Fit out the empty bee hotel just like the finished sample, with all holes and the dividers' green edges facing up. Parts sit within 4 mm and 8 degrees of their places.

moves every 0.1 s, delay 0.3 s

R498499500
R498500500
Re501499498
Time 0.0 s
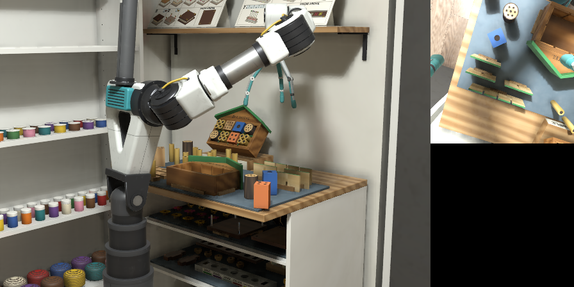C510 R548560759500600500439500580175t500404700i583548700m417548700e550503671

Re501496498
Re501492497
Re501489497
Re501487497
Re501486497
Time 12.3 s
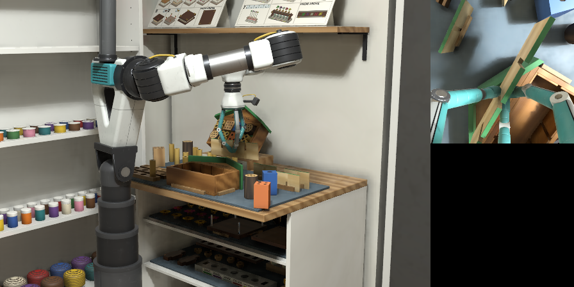C510 R509602768502600500432502427001t500492698i505505698m498505699e546512691

R467511490499500501500
R482509495
hold
hold
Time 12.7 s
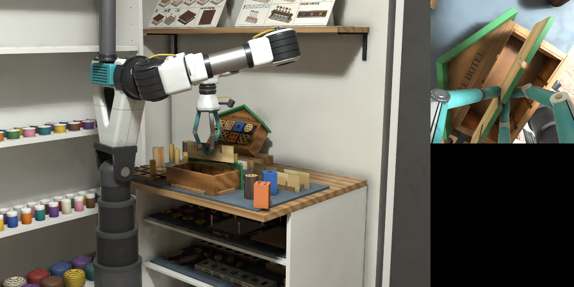C510 R490604762503600500432501427001t500492698i505505698m498505699e545511699

hold
hold
hold
hold
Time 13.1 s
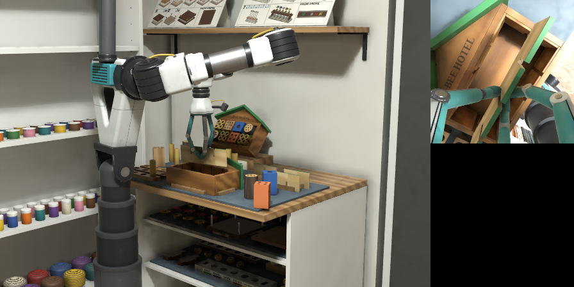C510 R487606761502600499432500427001t500492698i505505698m498505699e545511700

hold
R499500501
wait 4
R497501501
R497503501499502499500
R496505501
R496505502499503500500
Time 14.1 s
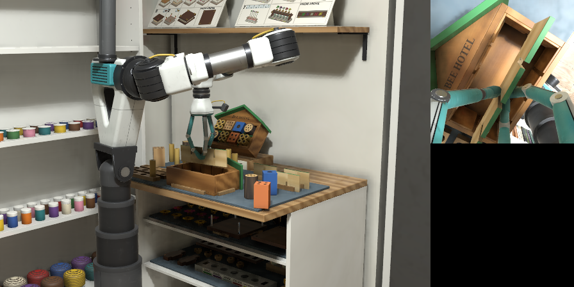C510 R487606761502600499432500427001t500492698i505505698m498505699e545512700

R497503501500502500500
hold
hold
hold
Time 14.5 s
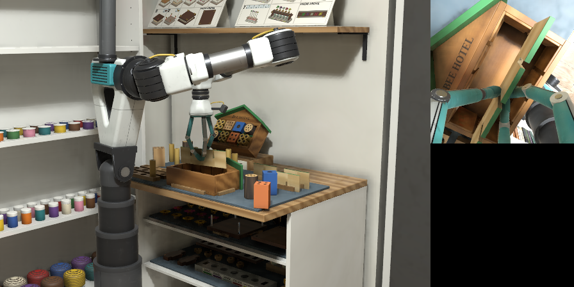C510 R487608761502600498430500429001t500492698i505505698m498505699e545512703

hold
R498501501
R498502501499501500500
R498504501
R498505501
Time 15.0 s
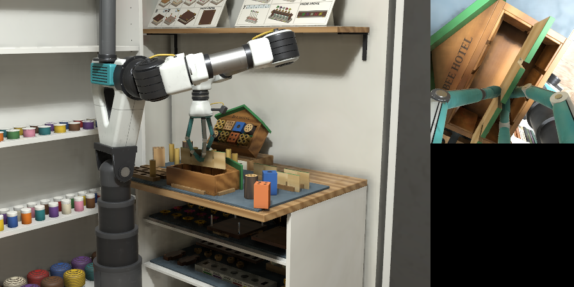C510 R487608761502600498429500429001t500492698i505505698m498505699e546512703

R498505501500500500500
R498503501501500501500
R498502501
R499502500502500501500
